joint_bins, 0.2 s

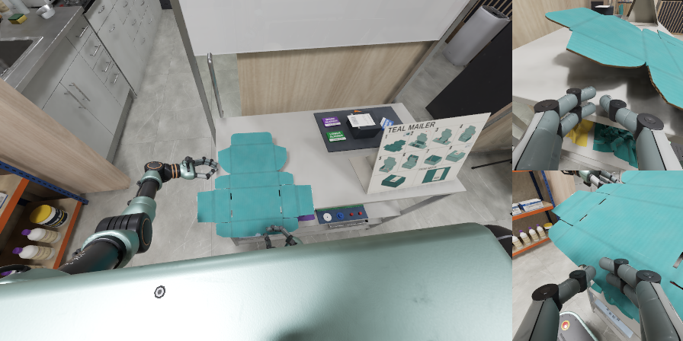R joints -45 -3 98 94 -41 -30, 255 -73 3, 65 64 -40, 70 -71 0, 8, tips 0 -11 145, 12 10 146, -12 18 147. L joints 27 10 37 81 -75 -25, 564 129 34, 24 -89 -39, -97 -24 -5, 4, tips 0 11 145, 12 -10 146, -12 -10 146. Torso joints 830. Base. Head -7 60. Camera 118 -8 754, 49 -6 -87, -12 -99 0

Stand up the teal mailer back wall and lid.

129 128 127 129 128 127 13 128 128 128 128 128 128 128 126 128 124 120 136 122 133 134 7 128 128 128 128 128 128 128 128 128 128 128 128 128 128 128
